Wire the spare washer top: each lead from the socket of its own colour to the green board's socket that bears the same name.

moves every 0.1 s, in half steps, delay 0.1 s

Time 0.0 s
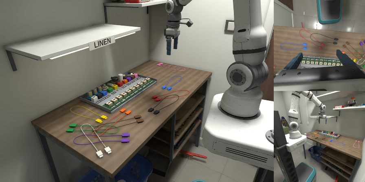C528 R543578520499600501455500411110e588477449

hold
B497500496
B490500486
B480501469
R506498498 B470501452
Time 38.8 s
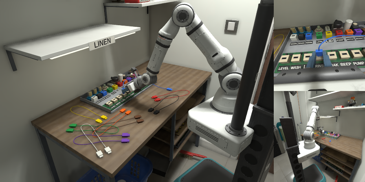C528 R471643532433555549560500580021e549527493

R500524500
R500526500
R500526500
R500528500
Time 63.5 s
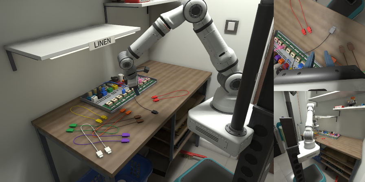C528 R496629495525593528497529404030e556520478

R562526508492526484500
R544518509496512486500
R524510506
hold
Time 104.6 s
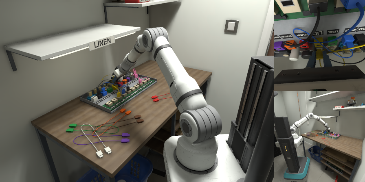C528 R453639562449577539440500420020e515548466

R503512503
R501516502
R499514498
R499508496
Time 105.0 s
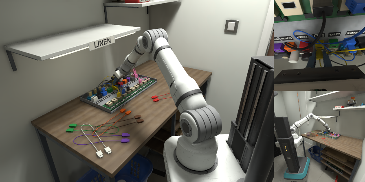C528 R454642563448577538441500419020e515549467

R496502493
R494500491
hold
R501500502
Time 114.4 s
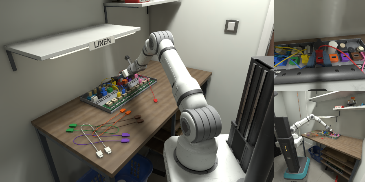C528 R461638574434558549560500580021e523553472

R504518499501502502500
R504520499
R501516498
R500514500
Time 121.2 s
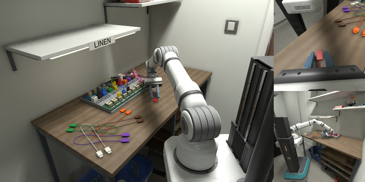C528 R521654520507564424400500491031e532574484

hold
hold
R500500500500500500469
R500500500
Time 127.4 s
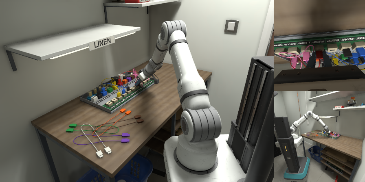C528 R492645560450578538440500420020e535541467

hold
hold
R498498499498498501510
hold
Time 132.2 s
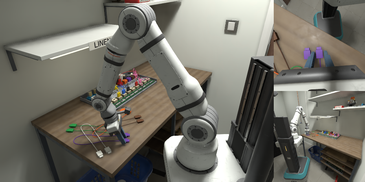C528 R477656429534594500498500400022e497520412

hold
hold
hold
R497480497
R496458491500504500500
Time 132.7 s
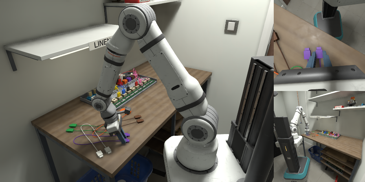C528 R476655429534594500498500400021e498519411

R492436479500518500500
R487424466500532500500
R480428454500542500500
R475442443500550500500
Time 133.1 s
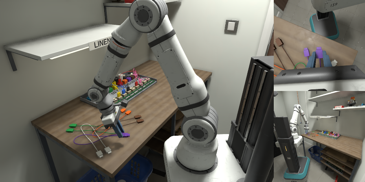C528 R473640422533594493477501403021e508512405

R467462438499554498500
R464480435498554499500
R464504435498554501500
R465526437501554502500
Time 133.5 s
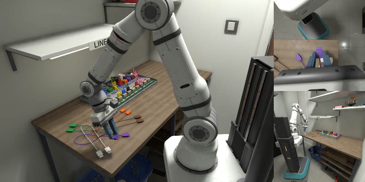C528 R466635409528594480441500419021e509511402

R472556449500550500500
R479576466498544501500
R490574484498530501500
R498558494501514502500
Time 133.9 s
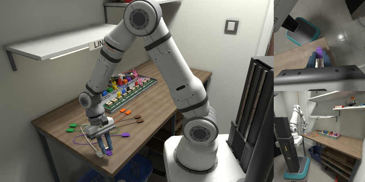C528 R461649401521594472419500442020e499517403

R504540501501506502500
R506526507501504502500
R512514515500508500500
R520504520500512500500
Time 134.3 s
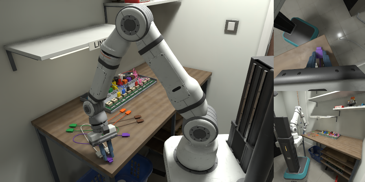C528 R462655401519594471417500445021e495519405

R522498521500514500500
R520498522502512499500
R520500520502510499500
R517500516500508500500
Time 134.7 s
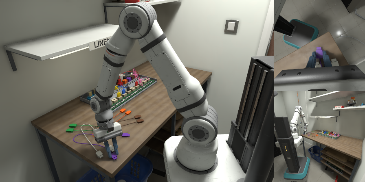C528 R466656406516594470412500453021e498518408

R504500501500502500500
R490500484500496500500
R483502475500494500500
R486504479500494500500
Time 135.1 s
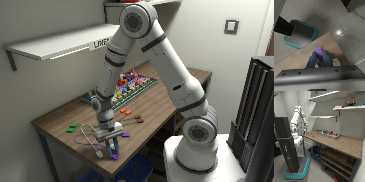C528 R466656404516594470412500453021e498518408

R493504487
hold
hold
hold
R500500500500500500510
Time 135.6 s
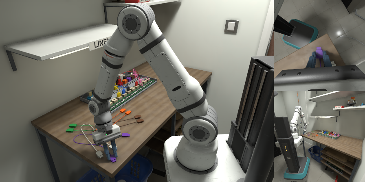C528 R465656403516594470412500452021e497519407

hold
hold
hold
hold
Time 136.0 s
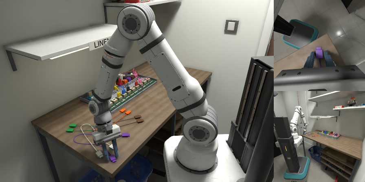C528 R465656403516594470412500452031e496519407

hold
R497488503501502502500
R494466510502502508500
R484448519506500515500
R470436529508498523500
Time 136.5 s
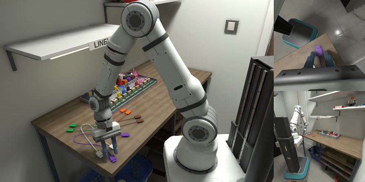C528 R463650405511595472412496452031e503515405

R475448554509486520500
R502478593512464513500
R523500612513444509500
R534504607514432505500
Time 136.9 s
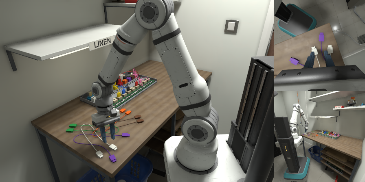C528 R463644422504598481427490432031e510512408

R537500594515426500500
R537498583512422497500
R535498580511420495500
R533496578511422495500
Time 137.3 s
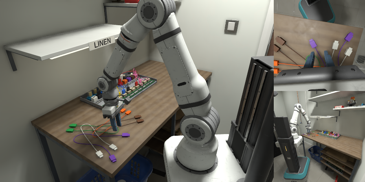C528 R470643441512599495475498403031e512512413

R533496576511422493500
R533496578510422491500
R532494583510422489500
R534492588511422487500
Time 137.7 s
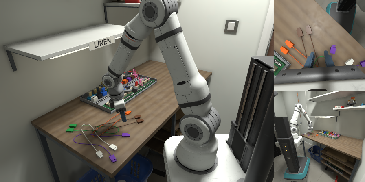C528 R477642456516598508525504403031e514512415

R530490600510424485500
R526486613512428482500
R508492608510440485500
R481506586507460488500
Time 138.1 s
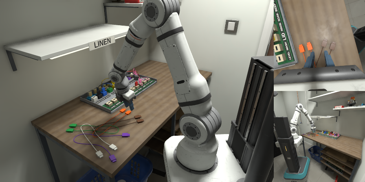C528 R482640481517595526575505434031e516514422

R471524553502478491500
R481538524498490494500
R495534505497498497500
R500516500499500498500
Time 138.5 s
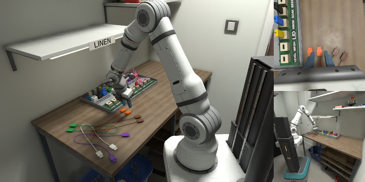C528 R479646488519594528581500442031e509520429

hold
hold
hold
R500520500
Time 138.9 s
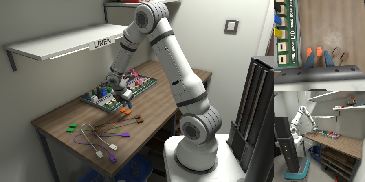C528 R479646488520594528581500442031e509520429

R500540500
R498548501
R498540501
R499524498
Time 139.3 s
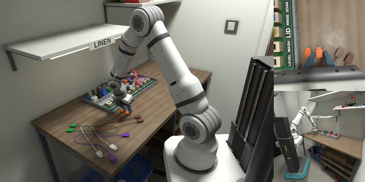C528 R478654488520594528581500442031e506523432

hold
hold
R500498500500500500469
hold
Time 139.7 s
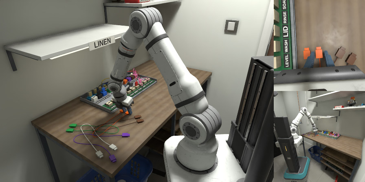C528 R478656488520594528581500442031e504525434

R500500500
hold
hold
hold
R508484490501506498500
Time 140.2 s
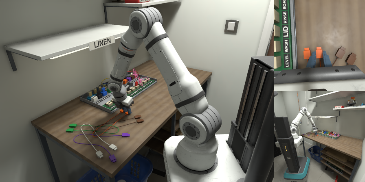C528 R478656488520594528581500442020e504525434

R519466476503512497500
R531458453507524494500
R546458432510534491500
R552462416511538489500
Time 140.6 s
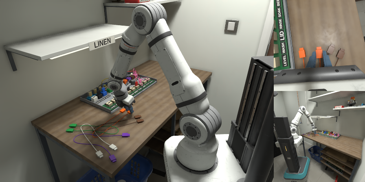C528 R485648478528592529570500429020e508519426

R558464408511538487500
R555468403509534485500
R550470400507530486500
R542476392505534488500
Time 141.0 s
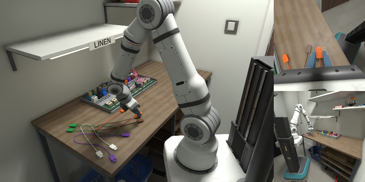C528 R496641458544586526550501414020e512513414

R531482389502540491500
R517490386500546494500
R505496387499552496500
R492500399500552500500
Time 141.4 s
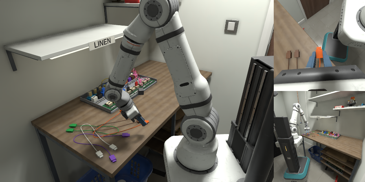C528 R500639436553584514525501403020e513511407

R482502416498548501500
R479504444499536502500
R479506468499526502500
R488506487499514502500
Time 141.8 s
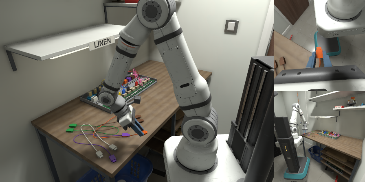C528 R497639421554584498495501400020e511511404

hold
hold
hold
R493514512499498504500
R486528524501498510500
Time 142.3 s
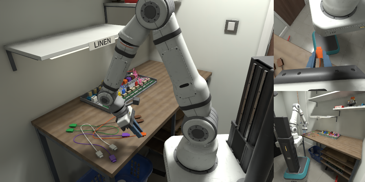C528 R496640420553585495491500400020e510512405

R474542534502500516500
R464550534501502520500
R463548531502504522500
R467540523503506520500
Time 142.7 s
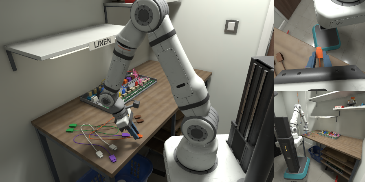C528 R491648426544590495490500400020e506515410

R478532512504506514500
R487526506502504508500
R492514502
hold
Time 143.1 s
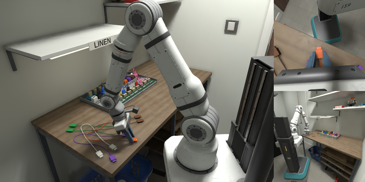C528 R485656430534594496486500401020e502518414

hold
hold
R502500499500500500510
hold
hold
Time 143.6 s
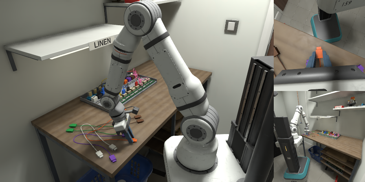C528 R485656430534594496486500401023e502518414

hold
hold
hold
R496488501501500504500
R490470503504500509500
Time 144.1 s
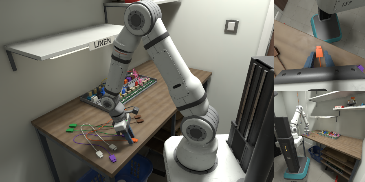C528 R485656430534594496486500401030e503517413

R482454503506500513500
R474446505508502516500
R464456491506520513500
R454478460499546504500
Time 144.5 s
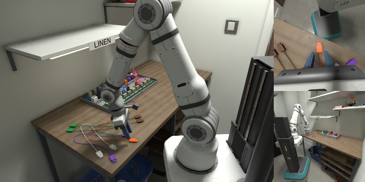C528 R481646430524597500484504401030e512511407

R448492443493566496500
R452490442490572494500
R455488456490568494500
R454490475490558494500
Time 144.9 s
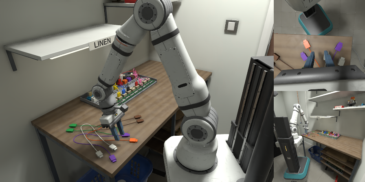C528 R470643419522596484441500419030e508513407

R461504494492542494500
R481522505494522493500
R496526509
R502514506498502499500
